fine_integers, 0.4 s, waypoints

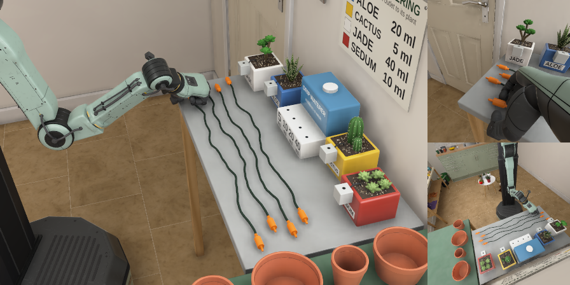R 543 234 -2, -22 43 -87, 89 46 0, 16, tips 23 30 129, 23 79 131, 8 53 90, -13 48 80. Camera 792 -1160 907, -10 79 -61, 99 9 -5
54346,23393,-162,-13945,-22945,-3590,1648,2261,3015,12874,2312,7874,13058,783,5272,8974,-1349,4830,7985

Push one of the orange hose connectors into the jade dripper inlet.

54383,23393,-310,-13953,-22920,-3686,767,2196,3573,12865,2365,7076,13062,781,5274,8941,-1349,4832,7952
